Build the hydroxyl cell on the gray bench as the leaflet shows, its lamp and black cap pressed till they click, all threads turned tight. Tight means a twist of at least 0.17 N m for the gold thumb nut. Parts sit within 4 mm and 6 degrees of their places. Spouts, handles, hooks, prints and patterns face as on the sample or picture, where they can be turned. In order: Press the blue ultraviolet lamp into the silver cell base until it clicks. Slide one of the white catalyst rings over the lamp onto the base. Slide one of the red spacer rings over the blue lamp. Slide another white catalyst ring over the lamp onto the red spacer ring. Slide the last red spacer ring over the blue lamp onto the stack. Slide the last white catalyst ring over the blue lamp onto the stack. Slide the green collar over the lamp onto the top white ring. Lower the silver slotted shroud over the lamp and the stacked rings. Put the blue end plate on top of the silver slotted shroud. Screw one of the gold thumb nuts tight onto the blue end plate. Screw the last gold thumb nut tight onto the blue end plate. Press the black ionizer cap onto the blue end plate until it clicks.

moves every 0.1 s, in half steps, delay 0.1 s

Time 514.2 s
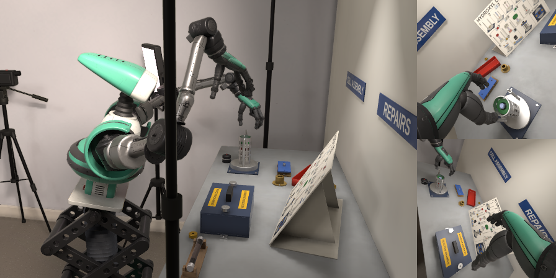C516 R514552554500600500586500551096t515488623i521606624m504606625r487607622l472604602e472575502 L547607675500600499415500553068t515495624i524412626m507411625r490459561l478460555e453581719

L608548485500472496500r500500504l500500502
L599564485500472496500r500500502
L591572486500472496500r500500502
L583584488500474496500l500500502
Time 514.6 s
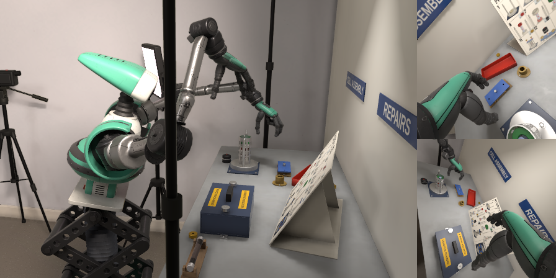C516 R514553554500600500586500551096t515488623i521606624m504606625r487607622l472604602e472575502 L568618672502600498407502536069t515495624i524411626m507411625r490460565l478460557e466582708

L575592489500474496500e548528451
L566596491502476495500e543528451
L556590492502478495500l501501501
L535574495501486497500
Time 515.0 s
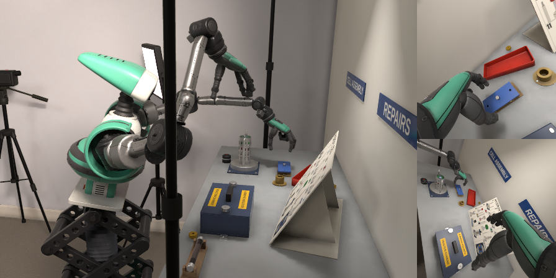C516 R514552554500600500586500551096t515488623i521606624m504606625r487607622l472604602e472575502 L581635670504600499402504520069t515495624i524411626m507411625r490460566l478460559e475588698

L517556499
L504530500501498497500
hold
hold
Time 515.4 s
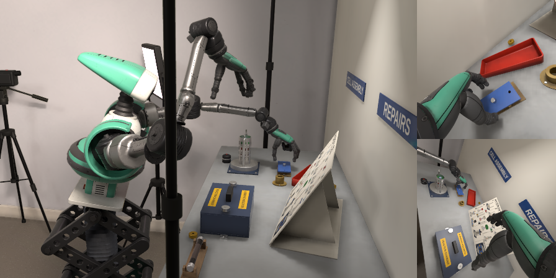C516 R514553554500600500586500551096t515488623i521606624m504606625r487607622l472604602e472575502 L584643669504600499402504517069t515495624i524411626m507411625r490460566l479461559e476592696

L500500500500500500500
hold
L500500500
hold
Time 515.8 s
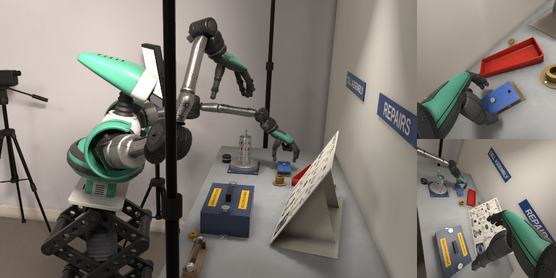C516 R514553554500600500586500551096t515488623i521606624m504606625r487607622l472604602e472575502 L584643669504600499401504517069t515495624i524411626m507411625r490460566l479461559e476592696

hold
L500510500
L502522499
L502532499
L502534499
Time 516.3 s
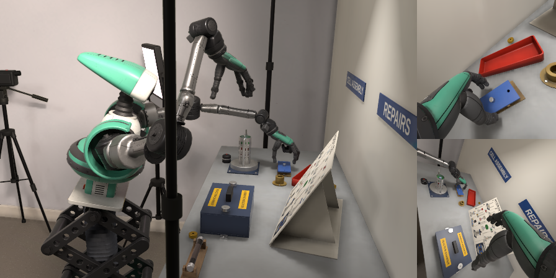C516 R514553554500600500586500551096t515488623i521606624m504606625r487607622l472604602e472575502 L584647669504600499402504517069t515495624i524411626m507411625r490460566l479461559e477593696

L500532500
L500524500t500497500i500501500m500503500
L498514501t500495500i500504500m500505500
L498504501500498500500t500495500m500505500
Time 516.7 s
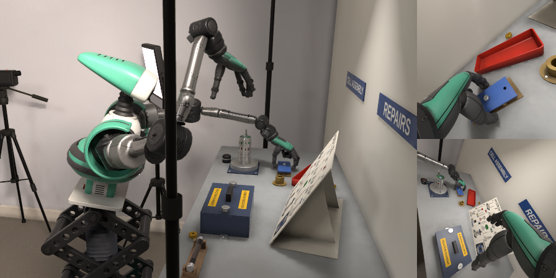C516 R514553554500600500586500551096t515488623i521606624m504606625r487607622l472604602e472575502 L584652669504600499401504517065t515493624i524413626m506414625r490460566l479461559e477596695

L500500500t500495500i500503500m500505500
L500498500500500500500t500495500i500504500m500505500
L500500500500502500500t500496500i500504500m500505500
Lt500501500i500504500m500505500
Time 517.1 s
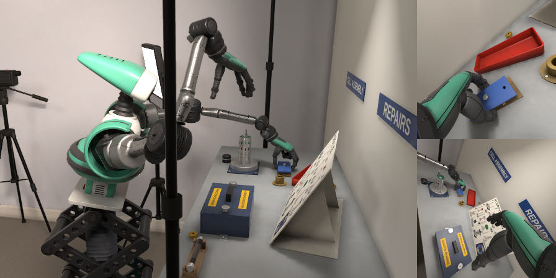C516 R514553554500600500586500551096t515488623i521606624m504606625r487607622l472604602e472575502 L584652669504600499401504516055t515488624i524418626m506419625r490460566l479461559e477596695

Li500504500m500500499
Li500505500m500499500
Li500505500
Lt500496500i500501500m500502500
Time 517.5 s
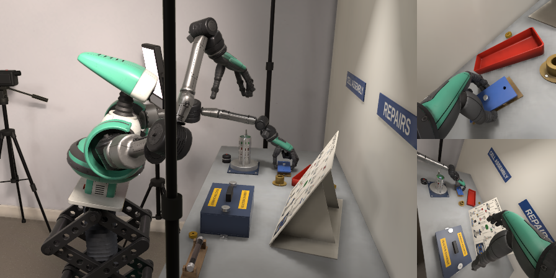C516 R514553554500600500586500551096t515488623i521606624m504606625r487607622l472604602e472575502 L584652669504600499401504517056t515491624i524422626m506419625r490460566l479461559e477596695

Lt500492499i500501499m500504499r500500498l500500498
L499490498r500500497
L500474500t501493500i499504500m500503500l501500497
L494452501i499505500m500504500r500500497e493470508
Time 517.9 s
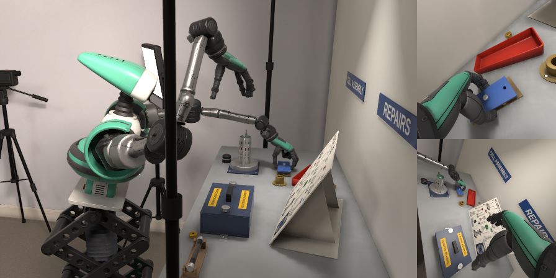C516 R514553554500600500586500551096t515488623i521606624m504606625r487607622l472604602e472575502 L584651669504600499401504517053t515489624i524420625m507420625r490460563l479461557e477596695

L479434503r500500497l500500498
L462420504r500500497l500500498
L448414507
L441412510
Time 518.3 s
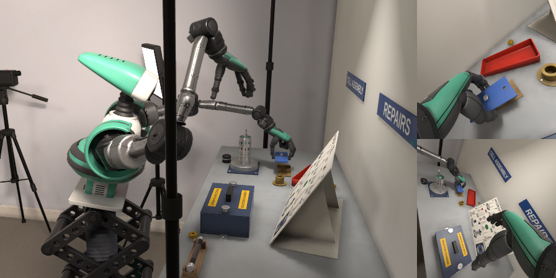C516 R514553554500600500586500551096t515488623i521606624m504606625r487607622l472604602e472575502 L579639670505600499402505517053t515489624i524421626m507421626r490460560l479461555e474589700

L436414510i500503499r499499499l500499499
Re500500500 L436414510e451460541
L437414507e450462534
L435420508e453466531
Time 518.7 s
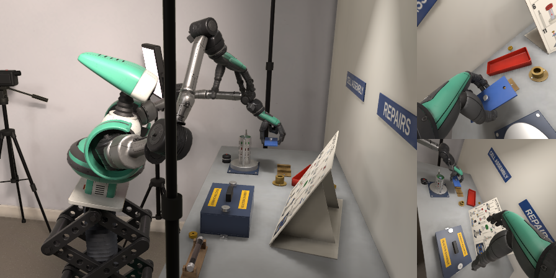C516 R514553554500600500586500551096t515488623i521606624m504606625r487607622l472604602e472575502 L565620672505600499402505517053t515489624i524421625m507421626r490459559l478460554e461579711

L435434508
L440452508
L451476508
L469490505
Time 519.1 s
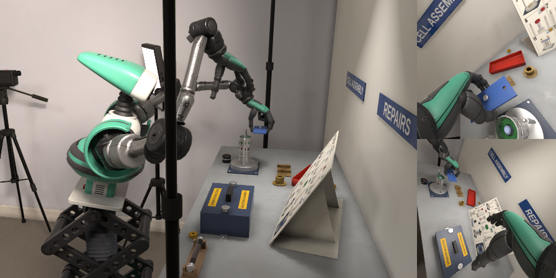C516 R514553554500600500586500551096t515488623i521606624m504606625r487607622l472604602e472575502 L554610674505600499402505517053t515489624i524421625m507421626r490459559l478460554e454576716

hold
hold
L499498498
hold
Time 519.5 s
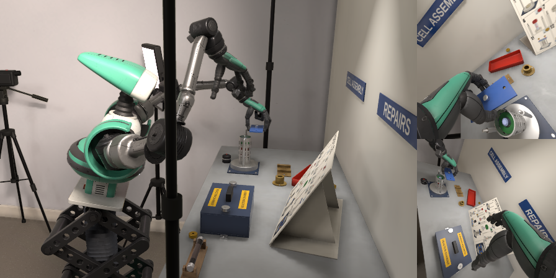C516 R514553554500600500586500551096t515488623i521606624m504606625r487607622l472604602e472575502 L552610674505600499402505517053t515489624i524421625m507421626r490459559l478460554e452577718

Lt499493500i500503500r500499499l500499499
hold
hold
L487500501
L473502504502500499500
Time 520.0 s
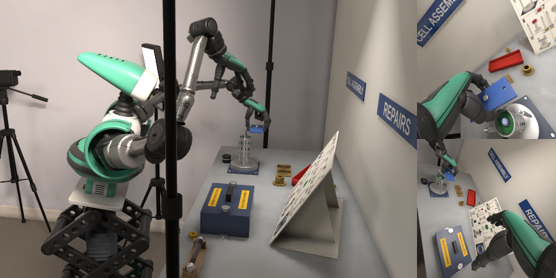C516 R514553554500600500586500551096t515488623i521606624m504606625r487607622l472604602e472575502 L552610675504600499402504517053t515489625i524421625m507421626r490458558l478459553e451577719

L459504506504500500500
L455504508504500500500
L455506508504500500500
L461508507
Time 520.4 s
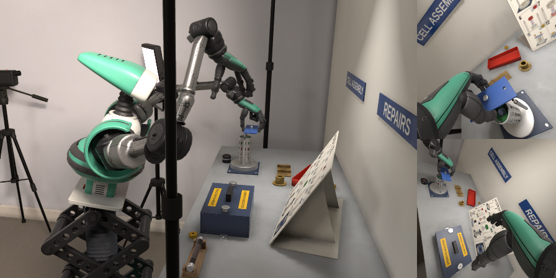C516 R514553554500600500586500551096t515488623i521606624m504606625r487607622l472604602e472575502 L544611676505600502402505517053t515489625i524421625m507421626r490458558l478459553e445579723

L475510503
L489512501
L497512499
L500512500t501493499
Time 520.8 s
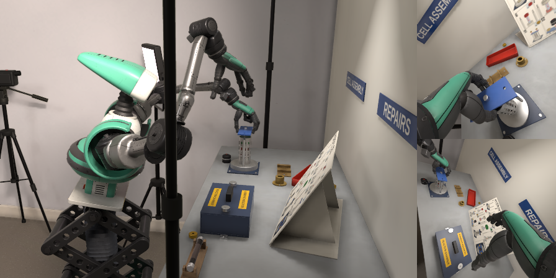C516 R514553554500600500586500551096t515488623i521606624m504606625r487607622l472604602e472575502 L540614677505600503402504517053t515489625i524421625m507421626r490458558l478459553e442580725

hold
L498502501
hold
hold
